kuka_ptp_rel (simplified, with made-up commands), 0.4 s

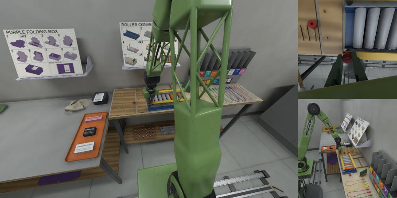R joints -9 20 135 3 20 170, 595 91 79, 10 4 -99, 27 -96 -1, 25. Torso joints 553. Base. Camera 23 182 627, 74 -11 -66, -15 -99 0

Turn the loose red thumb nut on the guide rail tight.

PTP_REL {A1 -0.09, A2 0.02, A3 0.00, A4 -0.61, A5 0.18, A6 -20.56}
GRIP(39.8)
